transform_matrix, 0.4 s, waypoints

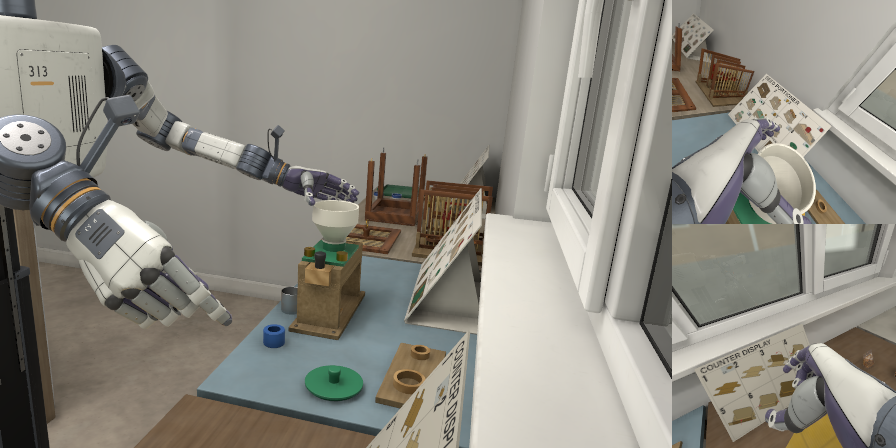R 568 -312 355, 50 50 -71, 71 -70 0, 40, tips 15 9 124, 15 85 125, 6 44 74, -10 40 66, -22 39 59. L 492 443 285, 78 -46 -43, -51 -86 0, 96, tips 15 24 116, 21 -118 117, 4 -118 118, -12 -119 114, -28 -115 94. Base. Camera 818 -763 585, -25 93 -28, 96 27 5
right matrix: 0.500 0.709 0.497 0.568 0.503 -0.705 0.500 -0.312 0.705 0.000 -0.709 0.355; gripper: 0.040; thumb: 0.015 0.009 0.124; index: 0.015 0.085 0.125; middle: 0.006 0.044 0.074; ring: -0.010 0.040 0.066; little: -0.022 0.039 0.059
left matrix: 0.368 -0.508 0.779 0.492 -0.216 -0.862 -0.459 0.443 0.904 0.001 -0.427 0.285; gripper: 0.096; thumb: 0.015 0.024 0.116; index: 0.021 -0.118 0.117; middle: 0.004 -0.118 0.118; ring: -0.012 -0.119 0.114; little: -0.028 -0.115 0.094
base: 0.000 0.000 0.000

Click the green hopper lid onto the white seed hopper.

right matrix: 0.501 0.709 0.497 0.568 0.503 -0.705 0.500 -0.312 0.704 0.000 -0.710 0.355; middle: 0.006 0.043 0.074; little: -0.021 0.039 0.059
left matrix: 0.369 -0.507 0.779 0.492 -0.215 -0.862 -0.459 0.443 0.904 0.002 -0.427 0.304
